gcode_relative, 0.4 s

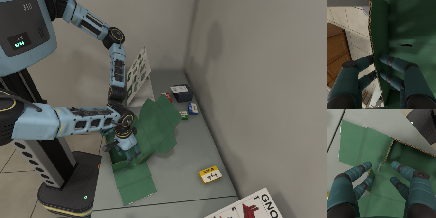R 493 -130 912, 4 -1 -100, -83 56 -3, 36, tips 18 -26 131, 19 26 131, -19 26 131, -19 -27 131. L 322 -1 857, -23 -42 -88, 80 43 -42, 0, tips 19 3 124, 19 -9 128, -19 -9 127, -19 3 125. Base. Camera 662 -506 1524, -7 75 -66, 98 17 8

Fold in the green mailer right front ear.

T1 G91 G1 X14.0 Y4.7 Z-1.4 A-0.2 B1.4 C-14.4 S35.9
